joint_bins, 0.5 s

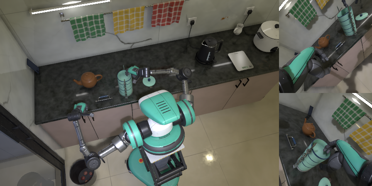R joints 116 29 -68 109 69 -85 55, 504 34 1103, 19 9 -98, 89 41 21, 46, tips 15 16 124, 23 77 125, 6 77 125, -10 41 66, -22 39 60. L joints -45 74 106 111 110 -95 -10, 357 447 1105, 9 -3 -100, -92 39 -9, 25, tips 15 -27 124, 24 -67 126, 6 -66 125, -10 -40 66, -22 -39 60. Torso joints 162. Base. Camera -447 374 2518, 48 -21 -85, -41 -91 -1

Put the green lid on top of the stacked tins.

116 173 140 140 157 131 89 122 128 128 128 128 128 128 128 128 128 128 128 128 128 128 128 128 127 127 128 128 129 127 65 128 128 128 128 128 128 128 128 128 128 128 128 128 128 128 129 128 128 128
